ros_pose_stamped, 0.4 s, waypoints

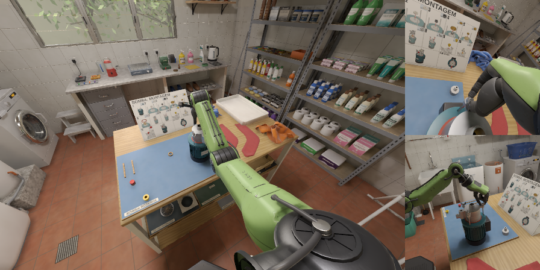R 724 -292 255, 4 8 -100, 90 -45 0, 2, tips 12 34 124, 16 57 125, 7 45 62, -10 43 56. Base. Head -27 42. Camera 126 -38 727, 66 -34 -67, -45 -89 0
pose: {position: {x: 0.7243, y: -0.2922, z: 0.2548}, orientation: {x: -0.849, y: -0.526, z: -0.039, w: 0.022}}
gripper: {position: 0.0018}
thumb: {thumb_x: 0.0118, thumb_y: 0.0342, thumb_z: 0.1238}
index: {index_x: 0.0159, index_y: 0.0570, index_z: 0.1254}
middle: {middle_x: 0.0069, middle_y: 0.0451, middle_z: 0.0624}
ring: {ring_x: -0.0098, ring_y: 0.0425, ring_z: 0.0559}
base: {forward: 0.0000, left: 0.0000, turn_left: 0.000}
head: {pan: -0.470, tilt: 0.730}

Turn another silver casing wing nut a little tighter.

pose: {position: {x: 0.7214, y: -0.2937, z: 0.2548}, orientation: {x: -0.885, y: -0.455, z: -0.089, w: 0.046}}
gripper: {position: 0.0000}
thumb: {thumb_x: 0.0238, thumb_y: 0.0533, thumb_z: 0.1168}
index: {index_x: 0.0189, index_y: 0.0392, index_z: 0.1183}
middle: {middle_x: 0.0069, middle_y: 0.0452, middle_z: 0.0624}
ring: {ring_x: -0.0098, ring_y: 0.0426, ring_z: 0.0558}
head: {pan: -0.472, tilt: 0.730}
